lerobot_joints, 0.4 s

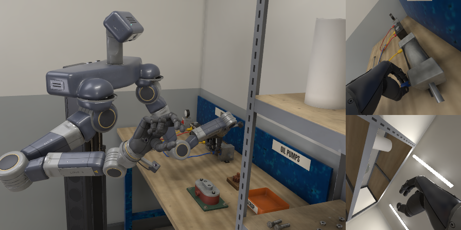R joints -64 -64 78 128 92 42 -82, 422 -418 467, 79 -59 19, 17 50 85, 26, tips 15 27 124, 24 68 125, 7 68 125, -10 40 66, -21 39 60. L joints 15 31 33 80 -55 -102 77, 327 540 54, -2 -2 -100, 71 -70 0, 9, tips 13 -31 124, 23 -54 125, 6 -57 124, -11 -43 56, -22 -42 51. Torso joints 654. Base. Camera 670 -1157 745, -31 91 -28, 94 33 3
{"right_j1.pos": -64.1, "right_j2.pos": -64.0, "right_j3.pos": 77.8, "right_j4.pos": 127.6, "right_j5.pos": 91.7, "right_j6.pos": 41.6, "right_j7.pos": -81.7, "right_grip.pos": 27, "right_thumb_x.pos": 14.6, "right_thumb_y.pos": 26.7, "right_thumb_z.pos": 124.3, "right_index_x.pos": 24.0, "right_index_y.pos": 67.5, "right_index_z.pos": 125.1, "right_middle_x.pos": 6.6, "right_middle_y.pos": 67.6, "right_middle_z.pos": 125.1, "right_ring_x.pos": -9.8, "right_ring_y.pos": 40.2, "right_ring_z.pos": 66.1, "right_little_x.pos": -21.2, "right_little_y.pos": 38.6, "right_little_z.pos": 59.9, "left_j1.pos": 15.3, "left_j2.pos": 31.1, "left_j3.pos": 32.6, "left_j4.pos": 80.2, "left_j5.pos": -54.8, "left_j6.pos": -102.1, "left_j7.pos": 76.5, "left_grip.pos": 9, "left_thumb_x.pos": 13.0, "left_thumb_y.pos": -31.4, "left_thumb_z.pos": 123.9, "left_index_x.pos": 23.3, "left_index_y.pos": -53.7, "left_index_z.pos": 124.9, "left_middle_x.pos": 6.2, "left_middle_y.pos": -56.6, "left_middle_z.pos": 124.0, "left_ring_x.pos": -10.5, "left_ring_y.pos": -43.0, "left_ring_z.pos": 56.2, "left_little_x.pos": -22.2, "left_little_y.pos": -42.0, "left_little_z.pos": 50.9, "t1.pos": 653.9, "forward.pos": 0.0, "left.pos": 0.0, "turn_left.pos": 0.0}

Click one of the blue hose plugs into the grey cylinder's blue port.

{"right_j1.pos": -64.3, "right_j2.pos": -63.9, "right_j3.pos": 77.8, "right_j4.pos": 127.5, "right_j5.pos": 91.8, "right_j6.pos": 41.6, "right_j7.pos": -81.9, "right_grip.pos": 27, "right_thumb_x.pos": 14.9, "right_thumb_y.pos": 27.5, "right_thumb_z.pos": 124.3, "right_index_x.pos": 24.0, "right_index_y.pos": 67.6, "right_index_z.pos": 125.1, "right_middle_x.pos": 6.5, "right_middle_y.pos": 67.0, "right_middle_z.pos": 125.1, "right_ring_x.pos": -9.9, "right_ring_y.pos": 40.2, "right_ring_z.pos": 65.7, "right_little_x.pos": -20.9, "right_little_y.pos": 38.6, "right_little_z.pos": 60.0, "left_j1.pos": 16.3, "left_j2.pos": 33.1, "left_j3.pos": 32.2, "left_j4.pos": 77.2, "left_j5.pos": -55.5, "left_j6.pos": -101.2, "left_j7.pos": 77.2, "left_grip.pos": 0, "left_thumb_x.pos": 20.8, "left_thumb_y.pos": -79.6, "left_thumb_z.pos": 95.8, "left_index_x.pos": 17.2, "left_index_y.pos": -26.2, "left_index_z.pos": 108.2, "left_middle_x.pos": 4.3, "left_middle_y.pos": -34.1, "left_middle_z.pos": 110.3, "left_ring_x.pos": -10.7, "left_ring_y.pos": -43.2, "left_ring_z.pos": 56.1, "left_little_x.pos": -21.6, "left_little_y.pos": -41.5, "left_little_z.pos": 50.9, "t1.pos": 653.9, "forward.pos": 0.0, "left.pos": 0.0, "turn_left.pos": 0.0}
